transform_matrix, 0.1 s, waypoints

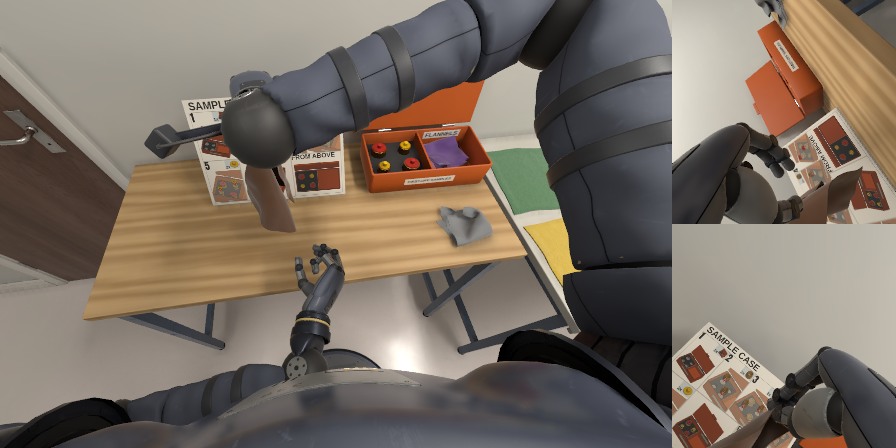R 521 72 1232, 46 6 -88, 88 11 47, 0, tips 14 42 125, 24 47 124, 6 50 125, -10 43 56, -22 42 50. L 358 15 1019, 90 39 -18, -40 92 0, 27, tips 15 -26 124, 23 -68 126, 6 -68 125, -10 -40 67, -21 -39 60. Base. Head -8 58. Camera 118 -10 1526, 52 -7 -85, -14 -99 0
right matrix: -0.128 0.877 0.464 0.521 0.992 0.115 0.057 0.072 -0.003 0.467 -0.884 1.232; gripper: 0.000; thumb: 0.014 0.042 0.125; index: 0.024 0.047 0.124; middle: 0.006 0.050 0.125; ring: -0.010 0.043 0.056; little: -0.022 0.042 0.050
left matrix: -0.165 -0.400 0.901 0.358 -0.069 0.916 0.394 0.015 -0.984 0.003 -0.179 1.019; gripper: 0.027; thumb: 0.015 -0.026 0.124; index: 0.023 -0.068 0.126; middle: 0.006 -0.068 0.125; ring: -0.010 -0.040 0.067; little: -0.021 -0.039 0.060
base: 0.000 0.000 0.000
head: -0.139 1.013

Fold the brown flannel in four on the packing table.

right matrix: -0.204 0.866 0.457 0.521 0.979 0.181 0.095 0.070 0.000 0.467 -0.884 1.232; thumb: 0.021 0.084 0.099; index: 0.016 0.027 0.114; middle: 0.004 0.029 0.112; little: -0.021 0.041 0.051
left matrix: -0.168 -0.364 0.916 0.355 -0.062 0.932 0.358 0.017 -0.984 0.003 -0.179 1.019; index: 0.024 -0.068 0.126; middle: 0.006 -0.068 0.126; ring: -0.010 -0.040 0.066
base: -0.001 0.000 0.000
head: -0.139 1.002
